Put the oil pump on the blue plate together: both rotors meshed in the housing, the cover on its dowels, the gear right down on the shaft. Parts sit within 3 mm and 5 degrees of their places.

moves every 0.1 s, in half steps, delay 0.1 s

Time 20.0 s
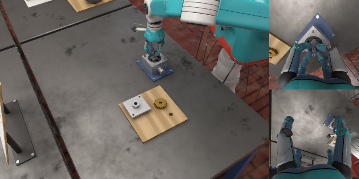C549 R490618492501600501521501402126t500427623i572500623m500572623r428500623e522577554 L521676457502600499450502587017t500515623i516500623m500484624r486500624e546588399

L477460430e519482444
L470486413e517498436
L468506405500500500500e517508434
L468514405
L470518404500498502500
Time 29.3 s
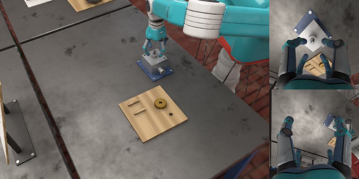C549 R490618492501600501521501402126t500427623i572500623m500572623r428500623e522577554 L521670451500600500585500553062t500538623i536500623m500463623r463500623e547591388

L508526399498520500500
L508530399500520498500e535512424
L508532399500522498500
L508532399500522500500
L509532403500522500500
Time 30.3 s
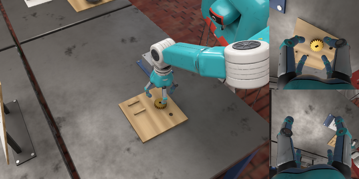C549 R490618492501600501521501402126t500427623i572500623m500572623r428500623e522577555 L524685403500600501599500516068t500541623i540500623m500459623r459500623e566598353

L502508493
hold
hold
hold
L500510502t500495500i495500500m500505500r505500500e492502508
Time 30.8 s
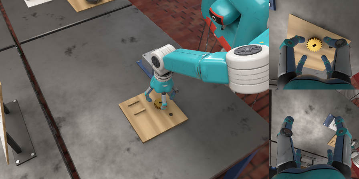C549 R490617492501600501521501402126t500427623i572500623m500572623r428500623e522577555 L524687401500600501599500512068t500541623i540500623m500459623r459500623e567600352

L502524500
L502528500t500495500i495500500m500505500
L502524500t500495500i495500500m500505500r505500500
L502512501t500495500i495500500m500505500r505500500
L502502501498500500500t500495500i495500500m500505500
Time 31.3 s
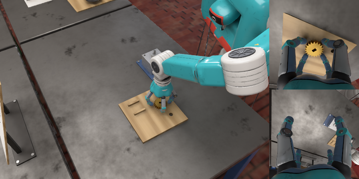C549 R490617492501600501521501402126t500427623i572500623m500572623r428500623e522577554 L524694400500600501599500512055t500534623i534500623m500465623r465500623e565603353

Lt500495500i495500500m500505500r505500500
Lt500495500i495500500m500505500r504500500
Lt500495500i495500500m500505500r504500500
Lt500500499i499500500m500501500r502500500
Lt500495498i494500498m500507498r506500498
Lt500490496i487500495m500514495r513500496
L502494500t500487495i482500493m500518493r517500494
L500482500500498500500
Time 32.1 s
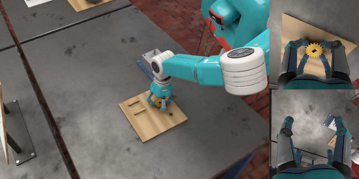C549 R490618492501600501521501402126t500427623i572500623m500572623r428500623e522577554 L524694401500600500599500512044t500528623i528500623m500471623r471500623e565603353

L499466506500496500500t500488496i484500494
L499456531500488500500
L498450558500482500500
L495452581500478500500
L496456594500476500500e460476555
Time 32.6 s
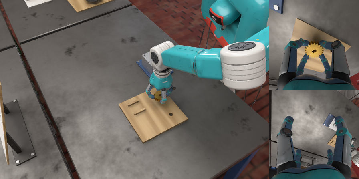C549 R490617491501600501521501402126t500427623i572500623m500572623r428500623e522577554 L524687405500600500598500518043t500528623i528500623m500471623r471500623e563599356

L495458598500476502500e458476564
L493458598500478502500e460482565
L495460598502478500500e463484569
L495460598502478500500
L497462596500478500500
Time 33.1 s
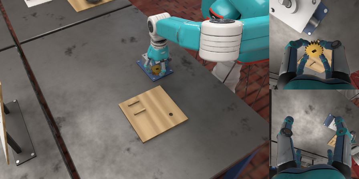C549 R490617492501600501521501402126t500427623i572500623m500572623r428500623e522577555 L522676430500600500592500539043t500528623i528500623m500471623r471500623e553593373

L497464589500478502500
L498474575500478502500
L498484558502478500500
L497496538502484500500
L499504521500490502500
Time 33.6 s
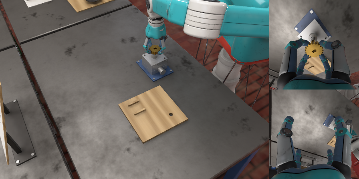C549 R490618492501600501521501402126t500427623i572500623m500572623r428500623e522577555 L521669453500600500582500557043t500528623i528500623m500471623r471500623e547591391

L502504508
hold
hold
hold
L502502501500500498500
L502506501499498496500
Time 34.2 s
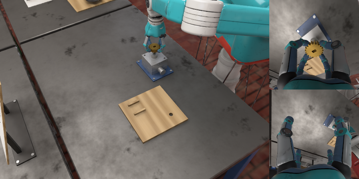C549 R490618492501600501521501402126t500427623i572500623m500572623r428500623e522577555 L521669457500600500578500562043t500528623i528500623m500471623r471500623e546592393

L502508501
L500506500
L500506500
L502506501
L502510501
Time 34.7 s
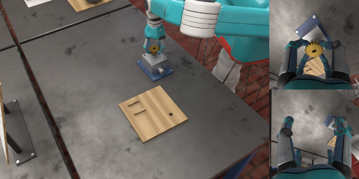C549 R490618492501600501521501402126t500427623i572500623m500572623r428500623e522577555 L521672457501600500578499563043t500528623i528500623m500471623r471500623e545594394

L502512500
L502512500
L502510500
hold
hold
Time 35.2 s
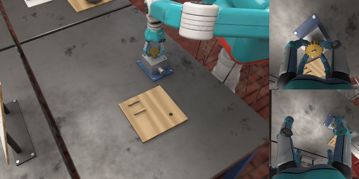C549 R490618492501600501521501402126t500427623i572500623m500572623r428500623e522577555 L521676457501600500578499563043t500528623i527500623m500471623r471500623e545596395

Lt500491497i488500496m500513496r512500496
Lt500497499i496500499m500505499r504500499
L502494500t500501500i501500500m500499500r499500500
L502492500t500502500i502500500m500498500r498500500
L502482501t500503500i503500500m500497500r497500500
L502470501t500504500i504500500m500496500r496500500
L502452501t500512500i512500500m500489500r489500500e508470498
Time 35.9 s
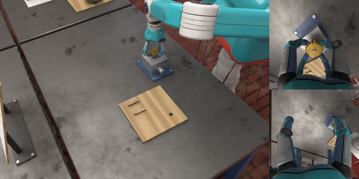C549 R490618492501600501521501402126t500427623i572500623m500572623r428500623e522577555 L521675457501600500578499563048t500530623i530500623m500469623r469500623e545595394

L502436500t500512500i513500500m500488500r489500500e510462500
L502424500r491500500e513460495
L502422501t500504500e514460497
L502432501
L502448500
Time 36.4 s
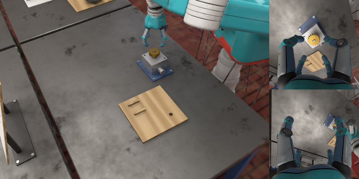C549 R490617492501600501521501402126t500427623i572500623m500572623r428500623e522577554 L521658457501600500578499563073t500543623i543500623m500457623r457500623e548585393

L502470500
hold
hold
hold
hold
